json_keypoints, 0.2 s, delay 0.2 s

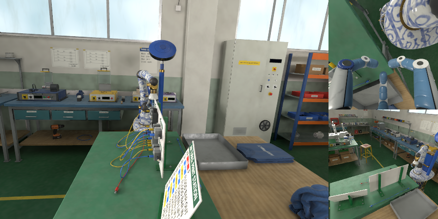R 266 52 201, 0 0 -100, -50 87 0, 26, tips 0 -21 133, 18 10 133, -18 11 133. Base. Camera 2038 -58 647, -96 12 -24, 11 99 4
{"arm": {"points": [265.9, 52.2, 320.6, 277.8, 32.5, 200.7, 254.9, 72.1, 200.6], "thumb": [0.0, -20.7, 132.8], "index": [18.4, 10.2, 132.9], "middle": [-18.1, 10.7, 132.7]}, "base": [0.0, 0.0, 0.000]}

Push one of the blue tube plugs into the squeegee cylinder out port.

{"arm": {"points": [265.9, 51.6, 320.6, 277.9, 31.9, 200.6, 254.9, 71.6, 200.6], "thumb": [0.0, -20.0, 132.6], "index": [18.7, 10.7, 133.2], "middle": [-18.1, 10.7, 132.9]}, "base": [2.6, 80.5, -0.001]}
